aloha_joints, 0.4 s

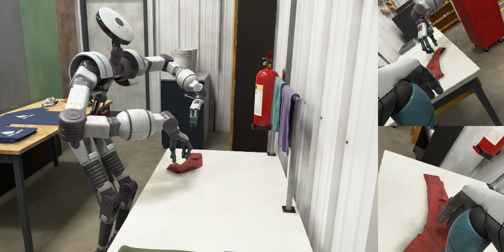R joints 71 59 -66 116 81 -54 -25, 578 -156 871, 0 -1 -100, 28 96 -1, 62, tips 21 17 153, 30 99 155, 6 99 154. L joints 78 93 -81 122 127 -42 -73, 455 355 923, 4 -17 -98, -26 95 -17, 76, tips 21 -10 153, 30 -106 155, 6 -106 154. Torso joints 488. Base. Camera 1280 -1706 1502, -37 89 -26, 92 39 0
[1.359, 1.617, -1.410, 2.125, 2.209, -0.728, -1.271, 0.64, 0.021, -0.010, 0.153, 0.030, -0.106, 0.155, 0.006, -0.106, 0.154, 1.242, 1.025, -1.156, 2.021, 1.421, -0.946, -0.445, 0.52, 0.021, 0.017, 0.153, 0.030, 0.099, 0.155, 0.006, 0.099, 0.154, 0.488, 0.000, 0.000, 0.000]

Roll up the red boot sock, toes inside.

[1.359, 1.617, -1.410, 2.125, 2.210, -0.728, -1.272, 0.64, 0.021, -0.010, 0.153, 0.030, -0.107, 0.155, 0.006, -0.106, 0.154, 1.220, 0.985, -1.175, 1.992, 1.341, -0.932, -0.383, 0.53, 0.022, 0.017, 0.153, 0.030, 0.099, 0.155, 0.006, 0.099, 0.155, 0.488, 0.000, 0.000, 0.000]
